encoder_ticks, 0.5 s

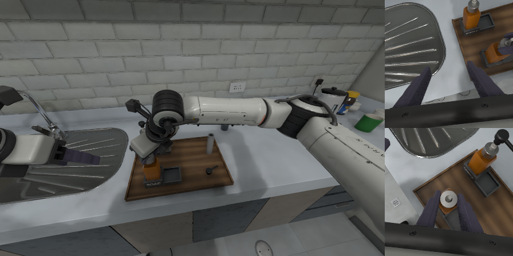R joints 89 17 -83 104 -109 75 45, 481 70 1016, 36 34 -87, 69 -73 0, 36. L joints 92 70 -72 132 -101 84 52, 451 246 1074, 52 -10 -85, -19 -98 0, 80. Torso joints 382. Base. Camera 155 -18 1365, 78 -17 -60, -21 -98 0
3065,2245,1102,3232,803,2902,2557,36,3090,2843,1232,3556,895,3005,2635,80,382,0,0,2048

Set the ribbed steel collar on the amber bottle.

3062,2246,1099,3233,797,2899,2559,76,3090,2842,1232,3554,895,3005,2634,51,382,0,0,2048
